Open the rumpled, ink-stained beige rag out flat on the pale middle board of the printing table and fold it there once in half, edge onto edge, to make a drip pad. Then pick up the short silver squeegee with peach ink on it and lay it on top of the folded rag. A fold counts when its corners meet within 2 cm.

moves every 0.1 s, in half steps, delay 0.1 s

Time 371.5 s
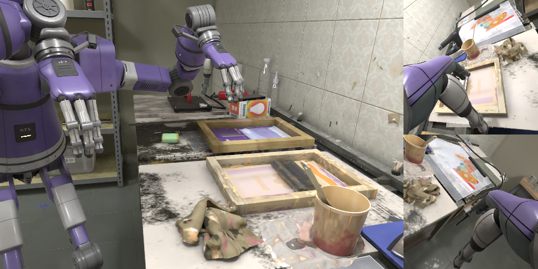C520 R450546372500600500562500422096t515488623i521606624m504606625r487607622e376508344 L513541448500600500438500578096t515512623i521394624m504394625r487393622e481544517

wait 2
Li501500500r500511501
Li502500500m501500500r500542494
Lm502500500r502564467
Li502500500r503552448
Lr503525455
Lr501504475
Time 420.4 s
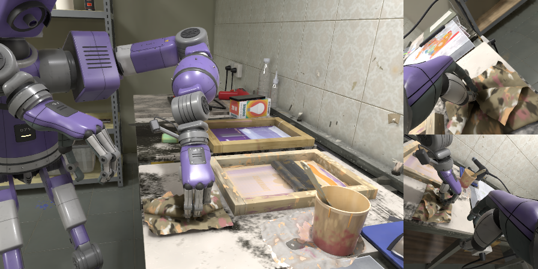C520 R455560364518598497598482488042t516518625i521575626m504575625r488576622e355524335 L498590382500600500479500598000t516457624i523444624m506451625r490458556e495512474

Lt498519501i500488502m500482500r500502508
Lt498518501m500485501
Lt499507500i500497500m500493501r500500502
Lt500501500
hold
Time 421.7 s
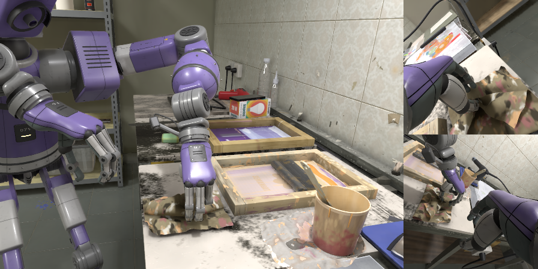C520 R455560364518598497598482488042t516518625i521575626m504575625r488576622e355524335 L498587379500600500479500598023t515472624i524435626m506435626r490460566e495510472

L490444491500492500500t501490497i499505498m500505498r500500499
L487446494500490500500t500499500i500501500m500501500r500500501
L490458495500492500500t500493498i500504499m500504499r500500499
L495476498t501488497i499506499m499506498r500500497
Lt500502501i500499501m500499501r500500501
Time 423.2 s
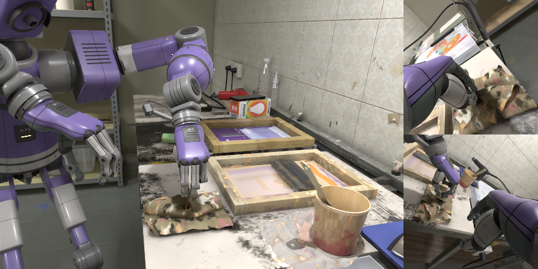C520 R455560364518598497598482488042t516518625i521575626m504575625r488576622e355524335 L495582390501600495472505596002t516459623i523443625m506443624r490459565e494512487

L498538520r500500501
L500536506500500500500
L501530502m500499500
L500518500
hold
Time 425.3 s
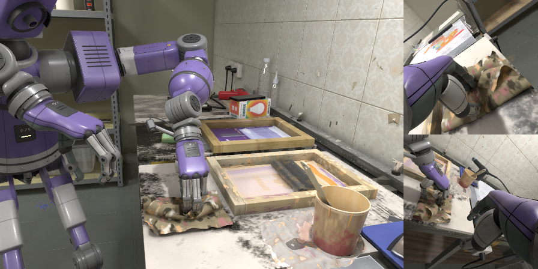C520 R455559364518598497598482488042t516518625i521575626m504575625r488576622e355524335 L496592392502600494472506596037t516481623i524429626m506429625r490460566e494517488

L502502493
L502500493t500508501i500495500m500495500
L502500493i500496500
L502502495t499508501i500495500m500495500
L502502495501500502500t499505500
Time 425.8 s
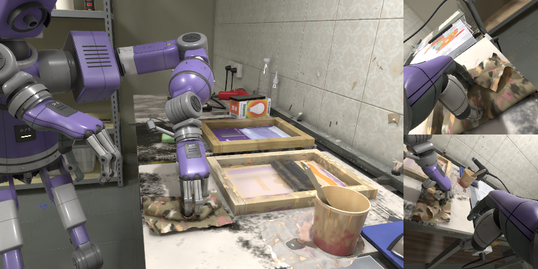C520 R455559364518598497598482488042t516518625i521575626m504575625r488576622e355524335 L496591390502600494472506596052t516490624i524422626m506422625r490460566e495516486

L502502495t499507500i500495500m500494500
L502502495m500496500
L502502495t499507499i500494500m500494500
L502502493
L502500493t499507499i500494500m500495500
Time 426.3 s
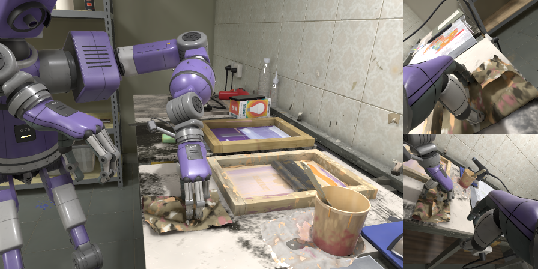C520 R455559364518598497598482488042t516518625i521575626m504575625r488576622e355524335 L497592389501600495472505596066t515496624i524416626m506415625r490460566e495515484

L502500495i500495500m500496500
L502500495t500506500i500495500m500495500
L502500493t500502500i500496499m500494500
L504502492t500504500i500495499m500492500
L504502492t501502501i500497500
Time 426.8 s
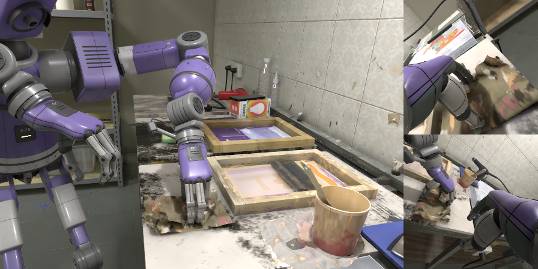C520 R455559364518598497598482488042t516518625i521575626m504575625r488576622e355524335 L497592387501600495472506596081t515504623i524408625m506408625r490460566e495515482

L502502493t501504500i500495500m500495500
L502502493t500501500i500498500m500499500
L502502493t500504500i500495500m500496500
L502502493502500499500t500502500i500497500m500497500
L502502495t501503499i500494500m500494500
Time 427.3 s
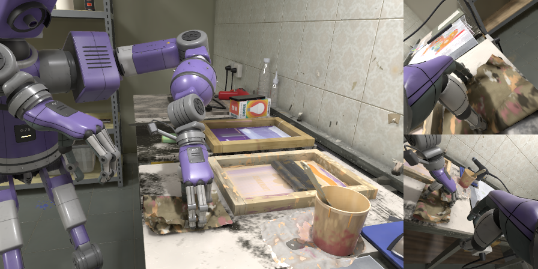C520 R455559364518598497598482488042t516518625i521575626m504575625r488576622e355524335 L498592385501600495472505596094t515510624i524401625m506401625r490460566e495514480

L502502495500500500500t501501499i500497500m500497500
L502500495t501504498i500495499m500494500
L502500493t502504499m500496500
L501502496t501503499
Lt500499501
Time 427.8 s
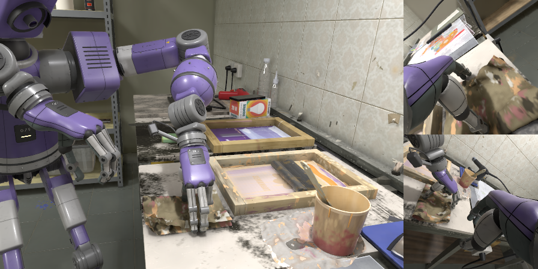C520 R455560364518598497598482488042t516518625i521575626m504575625r488576622e355524335 L498592384501600495472505596096t516515622i524395624m507394625r490460566e495513478

Lt499497501
Lt499497501
Lt498497501
hold
Lt499497501
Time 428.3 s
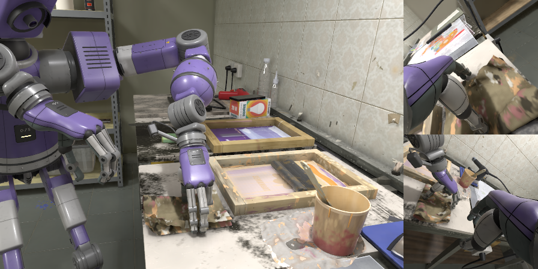C520 R455559364518598497598482488042t516518625i521575626m504575625r488576622e355524335 L498592384501600495472505596096t515513623i524394624m507394625r490460566e495514478

hold
L500498500
L500488500
L500474500t500497501i500506501m500503500
L497458499t500493501i500512501m500508500
L492448501503502501500t500488501i500515501m500512500
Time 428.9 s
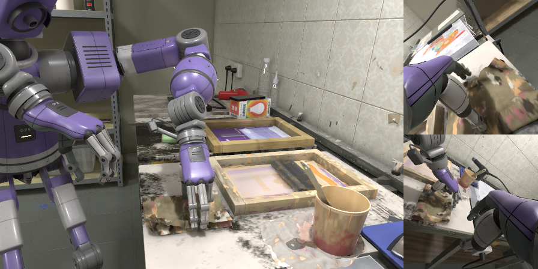C520 R455560364518598497598482488042t516518625i521575626m504575625r488576622e355524335 L498589384501600495472505596096t515510624i524396625m507394625r490460566e495512478

L480442503504506501500t500487500i500512500m500512500
L470442504507508502500t500489500i500512500m500512500
L472452503507506502500t500490500i500512500m500512500
L480468503504504501500t500487500i500512500m500512500
L490486501t500488500i500512500m500512500
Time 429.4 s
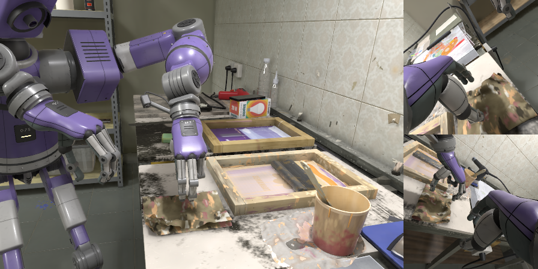C520 R455559364518598497598482488042t516518625i521575626m504575625r488576622e355524335 L493575385500600499476501597064t515494625i524417625m506413625r490460566e493505480

L496496501t500490500i500505500m500512500
Lt500491500i500505500m500507500
Lt500498500i500503500m500505500
Lt500497500m500503500
L500500500
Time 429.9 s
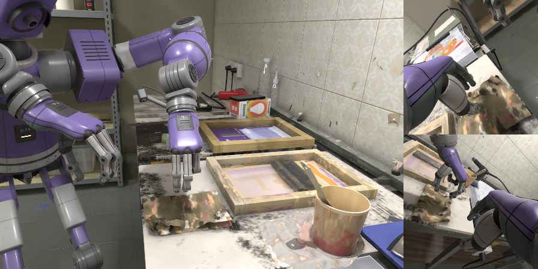C520 R455560364518598497598482488042t516518625i521575626m504575625r488576622e355524335 L492573385500600500477500597036t515479625i524429625m506427625r490460566e492504481

L500500500500502500500i500503500m500502500
L497506499500510500500t500493500i500508500m500507500
L495514498498520501500t500488500i500511500m500512500
L494520496498530501500t500488500i500506500
L492524496498536501500t500495500i499505500m500506500
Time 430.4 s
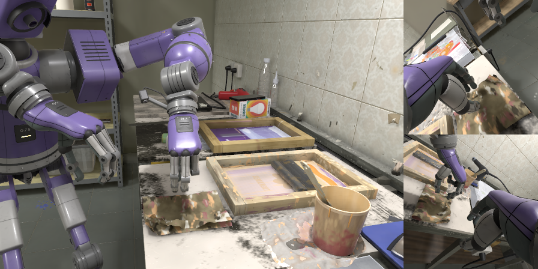C520 R455559364518598497598482488042t516518625i521575626m504575625r488576622e355524335 L491575385500600500484500599022t515473625i524437626m506435626r490460566e493505481

L492526494498538501500t500498499
L492524494496538501500t501493497i499506498m500504498r500500499
L492524494496538499500t500498500i500501500m500501500r500500501
L490526495497536499500m500499500r500500501
L488530489498530501500m500498501r500500501
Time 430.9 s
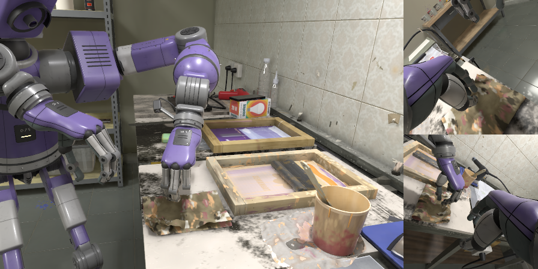C520 R455560364518598497598482488042t516518625i521575626m504575625r488576622e355524335 L489581383499600497518503598004t516463623i523444625m506443624r490460566e495512479

L488532483498520501500
L486530477500510500500
L487524475500504500500
L486514471
L486508473
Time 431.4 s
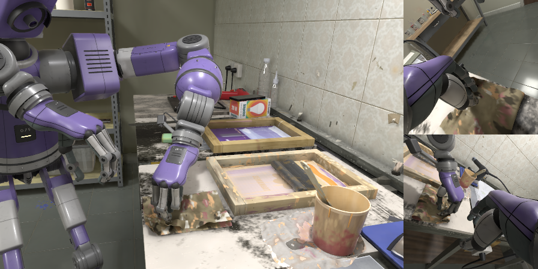C520 R455560364518598497598482488042t516518625i521575626m504575625r488576622e355524335 L485589379498600497534503594009t515465625i524442626m506441625r490460567e496517472

L485504474
L485506476
L489510481
L493512486
L495508493
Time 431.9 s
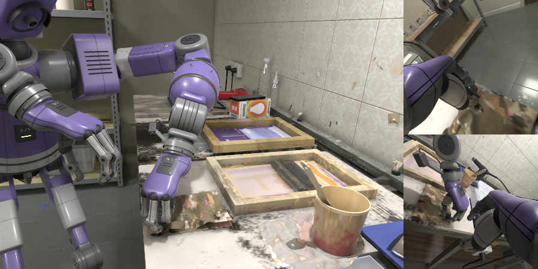C520 R455560364518598497598482488042t516518625i521575626m504575625r488576622e355524335 L482591372498600497534503594009t515465625i524442626m506441625r490460567e496516464

hold
L500502500
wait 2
L500506500
L500510500
L500512500
L500514500
Lt501499499
hold
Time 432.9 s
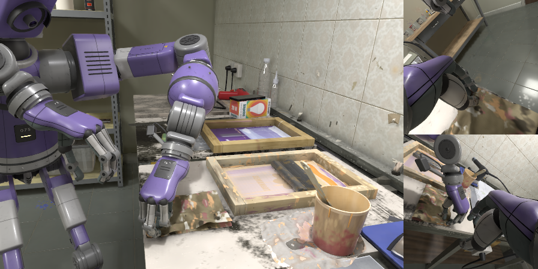C520 R455559365518598497598482488042t516518625i521575626m504575625r488576622e355524335 L481592371499600497534503594009t515466624i524442626m506441625r490460567e495517462

hold
L500514500
Lt501498500
Li500499500
hold
Lt501497500
hold
L500516500
Li501499500
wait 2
L500494500t500497500
L501484502i499500500
L503466503498496501500t500499500
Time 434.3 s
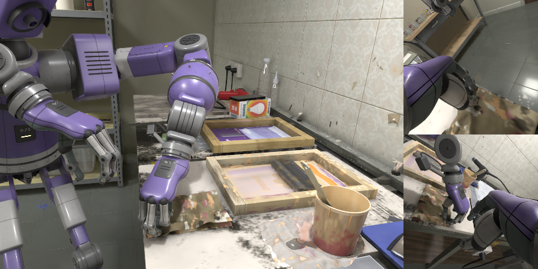C520 R455560364518598497598482488042t516518625i521575626m504575625r488576622e355524335 L481591371499600497534503594008t515464624i524441625m506442625r490460567e495516462

L506454511500490500500t500504500i500498500m500497500
L514452521500478500500t500510500i500492500m500492500
L518460528502470499500t500515500i500487500m500487500
L524462532502466499500t500518500i500484500m500484500
L522466533503466501500t500518500i500483500m500482500
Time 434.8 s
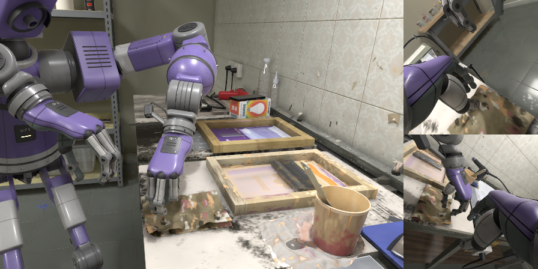C520 R455559364518598497598482488042t516518625i521575626m504575625r488576622e355524335 L484580376499600497517503598028t515474624i524431625m506432625r490460567e494508469

L524468534503466501500t500519500i500482500m500482500
L524468532502466499500t500515500i500486500m500486500
L524466532504466499500
L521468531504466501500
L518474528503472501500t500501500
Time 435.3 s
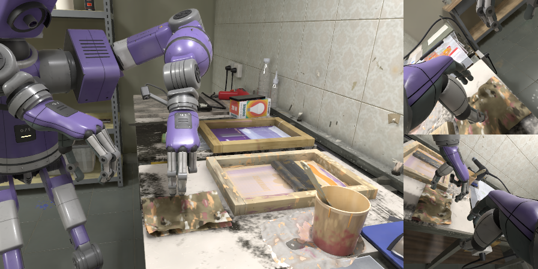C520 R455559364518598497598482488042t516518625i521575626m504575625r488576622e355524335 L491571385500600499486501599072t515497624i524410626m507410625r490460567e491500479

L516478522502478499500
L508488512502488499500
hold
hold
L502500499500500500500
hold
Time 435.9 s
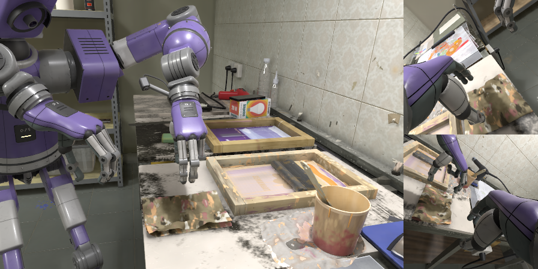C520 R455560364518598497598482488042t516518625i521575626m504575625r488576622e355524335 L493568388499600500472500596073t515497624i524410626m507410625r490460567e489497483

L500500500
Lt500501500i500497500m500499500
Lt500510499i500487496m500492498r500500505
Lt500525494i499474490m499484496r498491528
Lt500533486i497471487m498468488r497453547
Lt501528484i497475486m498468485r496419535
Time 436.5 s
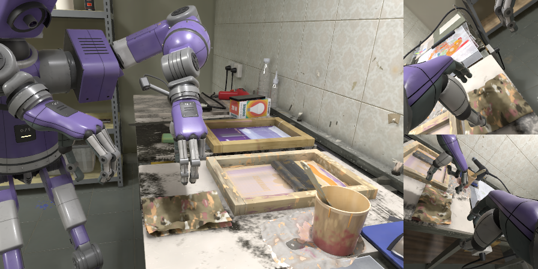C520 R455559364518598497598482488042t516518625i521575626m504575625r488576622e355524335 L493568388499600500472500596093t515507623i524397622m506402624r490460575e489497484

Lt499516488i498484490r498424513
Lt500506494m499490493r502450490
Lt500503497
Lr501492495
L506500506500494500500t500494505i500507505m500506505r500507506
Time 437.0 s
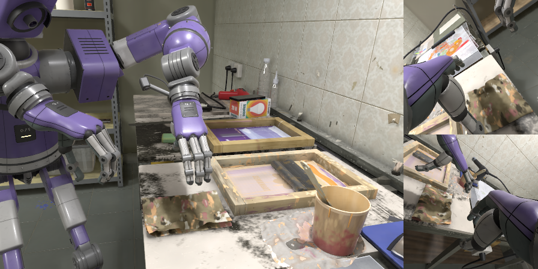C520 R455560364518598497598482488042t516518625i521575626m504575625r488576622e355524335 L493568388499600500472500596096t515536607i521370607m504370609r487372606e489497484

L520500514500484500500t500488509i500512510m500512510r500512510
L534498524500476500500i500513510m500512510r500512510
L545496531500468500500t500491506i500505504m500505504r500505504
L550498535500464500500i500503502m500503502r500504502
L550498535499462498500t499500500i500504502m500502500
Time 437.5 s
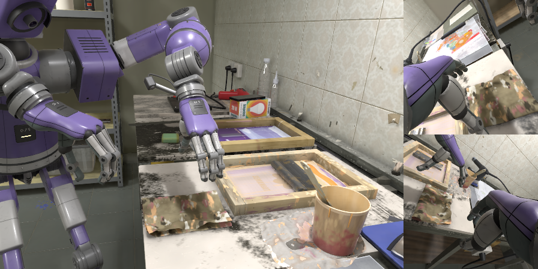C520 R455560364518598497598482488042t516518625i521575626m504575625r488576622e355524335 L500567393499600500456500590096t516525616i521383617m504382618r488382615e489498488

L553498537501462497500t499507496i500503502m500503502
L552498535502462499500t500502499
L552498535500462500500t500497501
L551498537500464500500t500496502m500501501
L551496537502462499500t500495502i500501500
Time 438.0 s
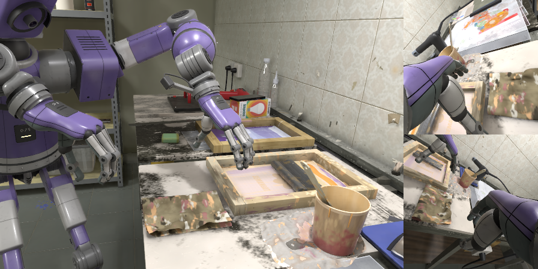C520 R455560364518598497598482488042t516518625i521575626m504575625r488576622e355524335 L514567403499600500428500570096t515525616i521385619m504384620r488384616e488499493

L550496535502462499500t500492503i500506502m500504501
L550498535501462497500t500501500i501500500m500501500
L553498537499462498500t500501500i500499500
L553500537500462500500i500497499m500498499
L555500536500464500500
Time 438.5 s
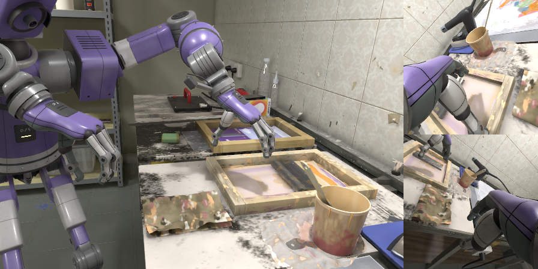C520 R455560364518598497598482488042t516518625i521575626m504575625r488576622e355524335 L527566413500600500409500540096t515520618i521387619m504386621r488384616e487500495

L560504534502462499500t500496503i500504503m500504503r500504503
L565508535502462499500t500498501i500501501m500501501
L573512534501464497500t500488504i500507503m500504502r500504503
L583520533499464498500t500498501i500503501m500501500
L591526532500464500500i500501501m500502502
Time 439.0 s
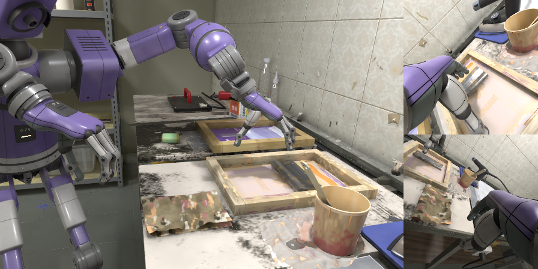C520 R455560364518598497598482488042t516518625i521575626m504575625r488576622e355524335 L544568422500600500400500507096t515517620i521389621m504387622r488388619e489500491

L593528529500466500500m500501501
L578524524499472498500
L555518517499480498500
L530508508499488498500
L513502502
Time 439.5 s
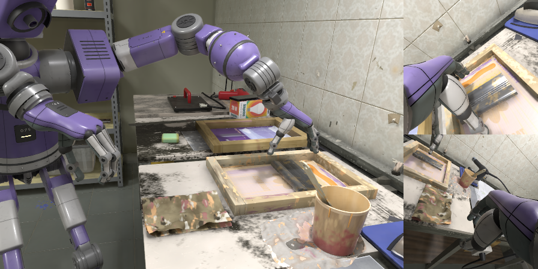C520 R455560364518598497598482488042t516518625i521575626m504575625r488576622e355524335 L565574429500600500402499479096t515517621i521390622m504389623r488389620e492504479

hold
L500500500
hold
L503508501
L507522502502502499500
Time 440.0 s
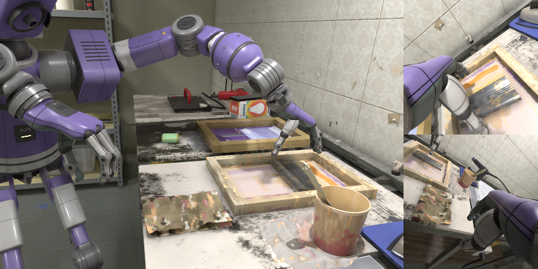C520 R455559364518598497598482488042t516518625i521575626m504575625r488576622e355524335 L567574430500600500403500477096t515517621i521390622m504389623r488389620e493504478

L512536504502504499500
L517546507500504500500
L517544507500504500500
L513538506
L507530502500502500500
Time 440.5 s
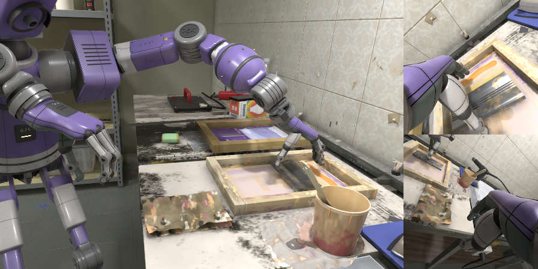C520 R455560364518598497598482488042t516518625i521575626m504575625r488576622e355524335 L570584431500600501402500480096t515517621i521390622m504389623r488389620e494509475

L503528501
L500526500
L500524500
L500518500
hold
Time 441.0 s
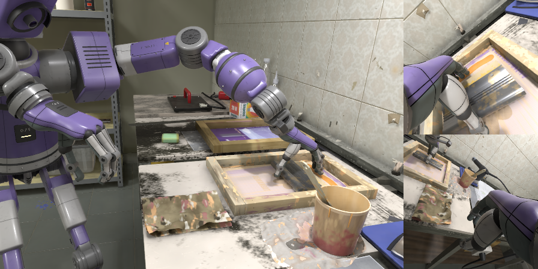C520 R455560364518598497598482488042t516518625i521575626m504575625r488576622e355524335 L571591431500600501402500481096t515517621i521390622m504389623r488389620e495513473

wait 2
Lt500493503i500507503m500506502r500506502
Lt500488503i500513503m500511502r500512502
Lt500487503i500513503m500512502r500512502
Lt500491501i500509501m500510501r500510500
Lt500508498i500503500m500511500r500511500
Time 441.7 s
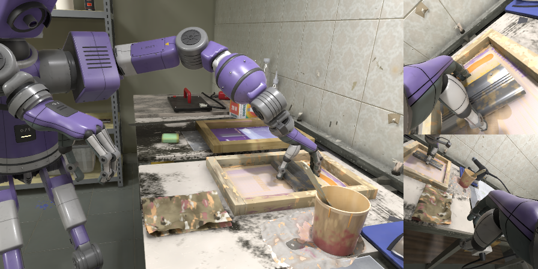C520 R455560364518598497598482488042t516518625i521575626m504575625r488576622e355524335 L571592431500600500402500481092t515507624i521401625m504399625r488399622e495513473

Li500499500m500512500r500506500
Li500501500m500499500r500501500
Lt500488502i500507501m500497500r500502500
Lt500473504i500514501m500497500r500503500
Lt501468505i500518501m500509500r500504500
